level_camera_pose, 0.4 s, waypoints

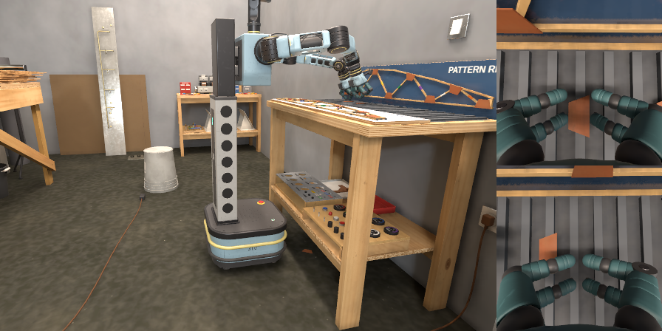R 614 108 1656, 41 91 10, 24 0 -97, 8, tips 19 -12 109, 19 12 109, -19 12 109, -19 -12 109. L 615 129 1853, 41 91 10, 24 0 -97, 28, tips 19 22 109, 19 -22 109, -19 -22 109, -19 22 109. Base. Camera 998, 0 28 96, 100 0 0
R653527664541591510524500403008t500500500i500500500m500500500r500500500 L654532713541591510524500403028t500500500i500500500m500500500r500500500 B500500500

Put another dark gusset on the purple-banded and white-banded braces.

R653527664541591510524499403008i500501500 L654535713541590510524500403028t500501499
